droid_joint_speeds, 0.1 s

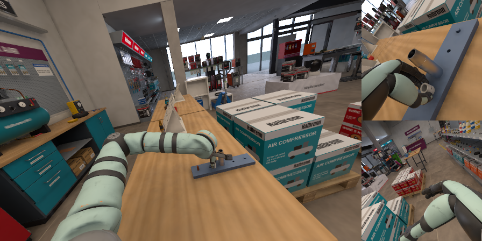R joints 21 105 59 144 -127 108 -62, 385 -243 340, 73 58 -36, 57 -81 -14, 81, tips 13 -10 103, 18 89 104, 3 90 105. L joints 84 87 -68 120 86 -95 118, 544 327 34, 0 0 -100, -87 -50 0, 13, tips 13 -27 104, 20 -53 105, 5 -51 105. Torso joints 142. Base. Head 47 12. Camera 203 68 437, 59 72 -37, 71 -68 -19

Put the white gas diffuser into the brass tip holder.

[0.00, 0.00, 0.00, 0.00, 0.00, 0.00, 0.00, 0.00, 0.000, 0.000, 0.000, 0.000, 0.000, 0.000, 0.000, 0.000, 0.000, 0.01, 0.01, 0.01, 0.01, 0.02, -0.01, 0.00, 1.00, 0.000, 0.000, 0.000, 0.000, 0.000, 0.000, 0.000, 0.000, 0.000, 0.000, 0.000, 0.000, 0.00, 0.00, 0.00]
